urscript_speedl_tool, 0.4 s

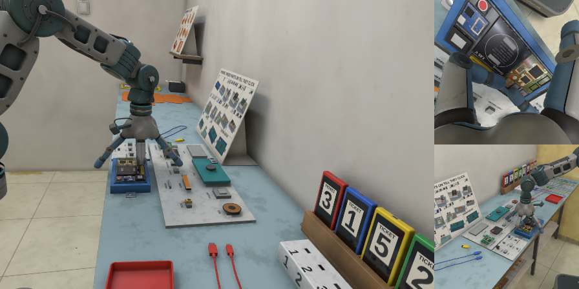R -189 365 824, 1 100 0, -27 0 96, 11, tips 0 -15 127, 115 0 145, 0 15 126, -116 0 145. Camera 389, 3 31 95, 99 -11 0

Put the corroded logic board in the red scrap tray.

speedl(in_tool([0.000, -0.001, 0.013, 0.00, 0.00, 0.00]), a=5)
rq_move(237)
set_thumb([0.000, -0.002, 0.003])
set_index([0.024, 0.000, -0.023])
set_middle([0.000, 0.003, 0.002])
set_ring([-0.025, 0.000, -0.022])
